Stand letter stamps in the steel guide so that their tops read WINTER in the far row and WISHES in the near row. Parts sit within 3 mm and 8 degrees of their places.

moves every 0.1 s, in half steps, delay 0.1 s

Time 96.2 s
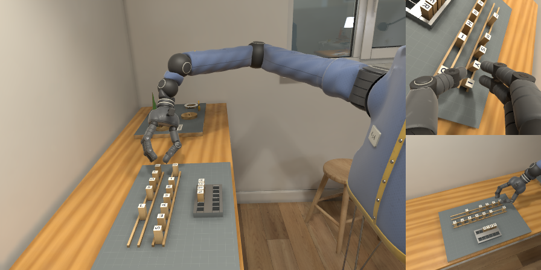C522 R454612483489575435411464473023t500477677i515522678m485522678e558544598

hold
hold
R501508496500502500500
R498520494
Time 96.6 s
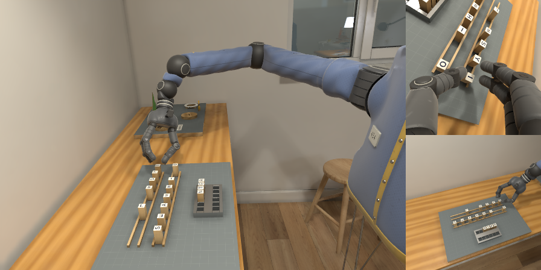C522 R453612484488576436411463473023t500477677i515522678m485522678e558544598

R501524496
R501522497t500503500i500497500m500497500
R502516499t500503499i500498499m500498499
R501510497t500503500i500497500m500497500
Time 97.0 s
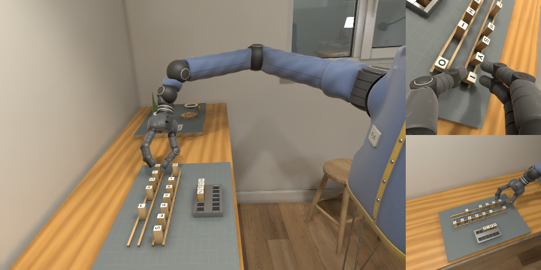C522 R453618484488576436411464474021t500478677i515521678m485521678e557547598

R501504497t500502499
Rt500501500
Rt500502500i500499500m500499500
Ri500497500m500497500
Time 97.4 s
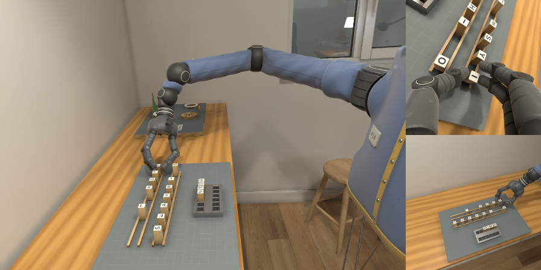C522 R453619484488576436411463474017t500480676i515519678m485519678e557547598

Rt500504500i500495500m500495500
Rt500504500
Rt500501499i500500499m500499499
Rt500502499i500501500m500498499
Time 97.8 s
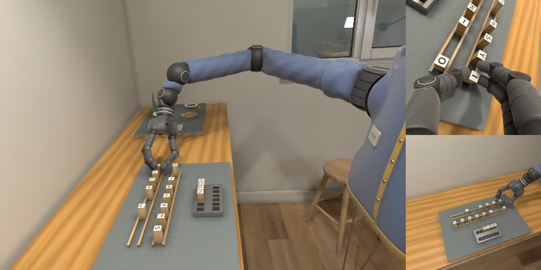C522 R453619484488576436411463474011t500482677i515515678m485517679e557547598

Rt500504499i500499500m500496499
Ri500498500m500496499
hold
Rm500495498
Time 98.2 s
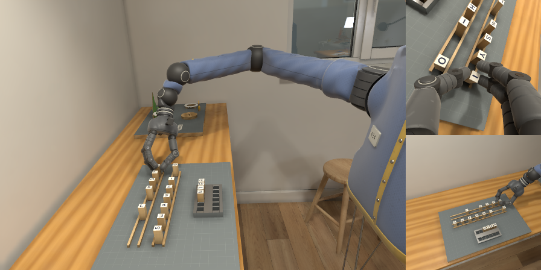C522 R453619484488576436411463474010t500483676i515514678m485517679e557547598

hold
R503494497
R503476497
R506454494e504482501
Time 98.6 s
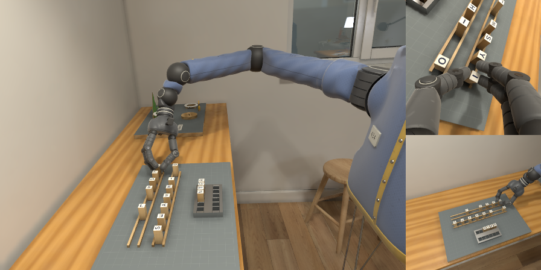C522 R453619484488576436411464474010t500483677i515514678m485517678e557546598

R522432470e503468497
R542422440503500501500
R563436413
R574458395
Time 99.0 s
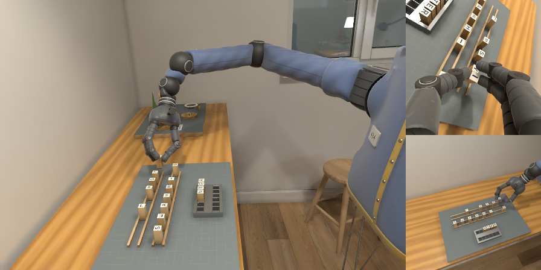C522 R459605475487576436411463474010t500483677i515514678m485517678e558540597

R577474387e481492487
R579484387e476490483
R581490386e471492480
R580498389498498501500e464496474
